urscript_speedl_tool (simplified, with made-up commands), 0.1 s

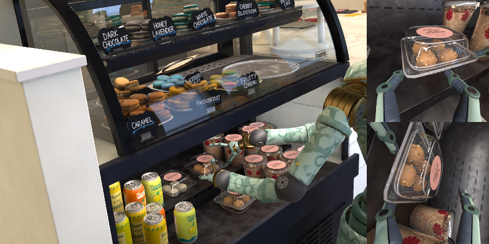R 60 691 1532, -87 42 24, -42 -90 6, 83, tips 0 -49 96, 0 49 97. L 21 731 1461, -28 31 91, 96 3 29, 49, tips 0 30 97, 0 -30 97. Camera 1342, -3 33 94, 99 10 0

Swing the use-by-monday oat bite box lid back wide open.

right: speedl(in_tool([0.010, 0.003, 0.013, 0.00, 0.00, 0.00]), a=5)
right: rq_move(0)
right: set_thumb([0.000, 0.000, 0.000])
right: set_index([0.000, 0.000, 0.000])
left: speedl(in_tool([0.006, 0.041, 0.012, 0.00, 0.00, 0.00]), a=5)
left: rq_move(102)
left: set_thumb([0.000, 0.000, 0.000])
left: set_index([0.000, 0.000, 0.000])
